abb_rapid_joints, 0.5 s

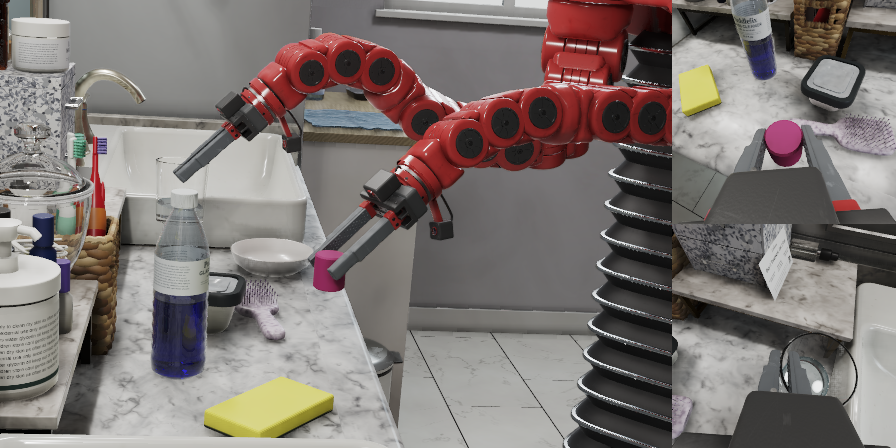R joints -15 24 28 12 14 -27 6, 780 -480 1044, 62 -41 -67, -56 -83 -2, 8. L joints 0 32 -16 -2 -9 -13 16, 860 -152 998, 72 -30 -62, -38 -92 0, 38. Torso joints 633. Camera 1957 628 1400, -79 -56 -25, -59 80 7
T_ROB_R: MoveAbsJ [-14.9,24.3,27.8,12.3,14.1,-26.7,5.6], vmax, fine, tool0;
T_ROB_R: g_MoveTo 7.9;
T_ROB_L: MoveAbsJ [-0.1,32.5,-16.3,-1.7,-8.7,-13.0,16.2], vmax, fine, tool0;
T_ROB_L: g_MoveTo 38.5;
Set_torso [633.2];

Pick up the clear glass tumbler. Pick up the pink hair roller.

T_ROB_R: MoveAbsJ [-17.1,18.4,30.2,19.5,23.1,-29.1,41.8], vmax, fine, tool0;
T_ROB_R: g_MoveTo 0.3;
T_ROB_L: MoveAbsJ [-1.3,29.6,-16.1,3.3,-11.4,-17.2,13.6], vmax, fine, tool0;
T_ROB_L: g_MoveTo 33.2;
Set_torso [629.9];
